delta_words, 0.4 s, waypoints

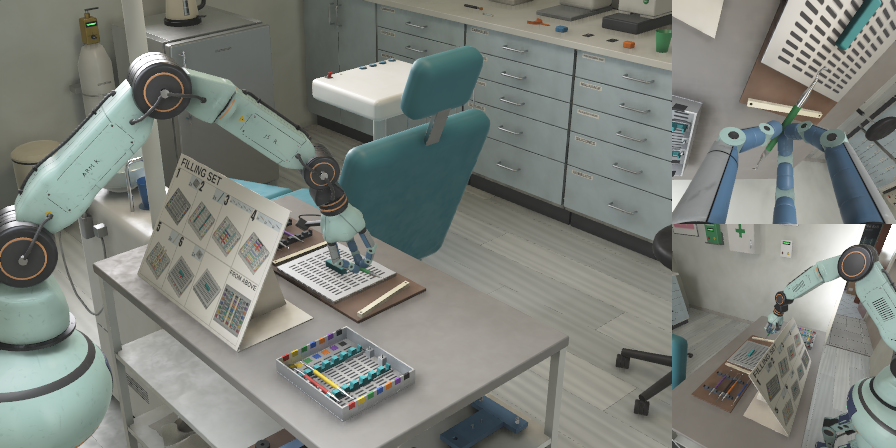R 20 905 1651, 30 94 14, 72 -32 61, 3, tips 0 -11 146, 6 6 144, -6 5 144. Base. Camera 1015, -1 44 90, 100 3 0

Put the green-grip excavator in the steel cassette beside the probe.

R left 9 down 22 near 143 tipnear 3 tipleft 6 close 3t500507497i496496497m505495497 B500500500
